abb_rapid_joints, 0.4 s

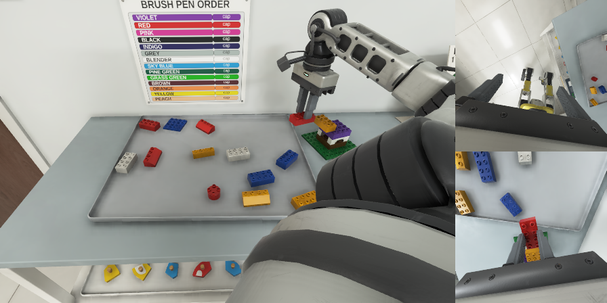R joints 121 109 -105 89 -100 104 -78, 243 -622 132, 1 1 -100, 85 -52 0, 25. L joints 152 31 -121 93 -40 97 -130, 374 153 388, 0 0 -100, 0 -100 0, 110. Torso joints 343. Base. Head -53 41. Camera 91 -68 445, 46 -61 -65, -80 -60 0
T_ROB_R: MoveAbsJ [121.1,109.0,-104.8,89.0,-99.6,104.3,-78.4], vmax, fine, tool0;
T_ROB_R: g_MoveTo 24.5;
T_ROB_L: MoveAbsJ [152.5,31.1,-120.9,92.5,-39.5,97.0,-130.2], vmax, fine, tool0;
T_ROB_L: g_MoveTo 110.0;
Set_torso [343.5];
Set_base [0.0,0.0,0.0];
Set_head [-53.2,40.6];

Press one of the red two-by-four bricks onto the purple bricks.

T_ROB_R: MoveAbsJ [118.7,105.2,-100.0,62.1,-105.1,102.0,-100.3], vmax, fine, tool0;
T_ROB_R: g_MoveTo 12.2;
T_ROB_L: MoveAbsJ [152.5,31.1,-120.8,92.4,-39.5,97.0,-130.2], vmax, fine, tool0;
Set_head [-53.1,40.6];
